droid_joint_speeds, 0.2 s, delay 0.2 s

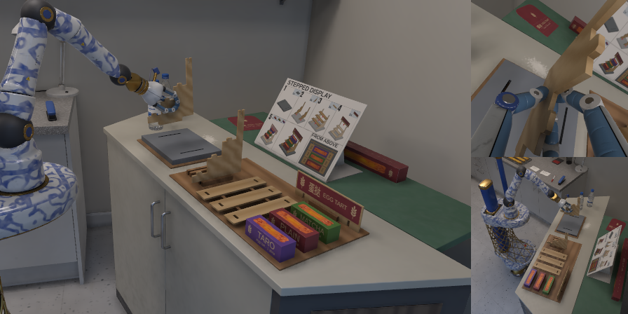R joints -46 23 -29 115 40 -13 70, 649 150 176, 84 2 -54, 1 -100 -1, 1, tips 0 -9 146, 5 6 144, -5 6 144. Torso joints 582. Base. Camera -105 -1319 675, 54 75 -39, 83 -56 6

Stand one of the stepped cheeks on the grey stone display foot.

[-0.18, 0.52, -0.20, -0.41, 0.31, 0.23, 0.12, 0.78, 0.000, 0.000, 0.000, 0.000, 0.000, 0.000, 0.000, 0.000, 0.000, 0.000, 0.000, 0.000, 0.00]
